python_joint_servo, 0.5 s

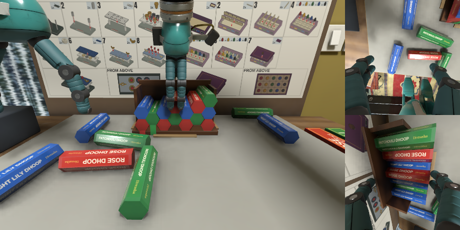R joints 141 34 -120 92 -82 49 83, 581 -7 124, 41 0 -91, -91 0 -41, 119, tips 0 -69 146, 12 67 147, -12 67 147. L joints 142 75 -122 124 -72 62 -21, 413 205 125, 0 0 -100, 7 -100 0, 120, tips 0 69 146, 12 -68 146, -12 -68 147. Torso joints 420. Base. Head 0 21. Camera 194 0 192, 94 0 -35, 0 -100 0
right.servo_j([2.462, 0.599, -2.101, 1.611, -1.435, 0.864, 1.453])
right.gripper.move(0.119)
right.move_thumb(0.000, -0.069, 0.146)
right.move_index(0.012, 0.067, 0.147)
right.move_middle(-0.012, 0.067, 0.147)
left.servo_j([2.482, 1.302, -2.130, 2.165, -1.252, 1.086, -0.374])
left.gripper.move(0.120)
left.move_thumb(0.000, 0.069, 0.146)
left.move_index(0.012, -0.068, 0.146)
left.move_middle(-0.012, -0.068, 0.147)
torso.move(0.420)
base.move(0.000, 0.000, 0.000)
head.move(0.001, 0.361)

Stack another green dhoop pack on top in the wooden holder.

right.servo_j([2.514, 0.632, -2.065, 1.738, -1.387, 0.906, 1.505])
left.gripper.move(0.119)
left.move_thumb(0.000, 0.068, 0.146)
left.move_index(0.012, -0.067, 0.147)
left.move_middle(-0.012, -0.067, 0.147)
head.move(0.000, 0.358)
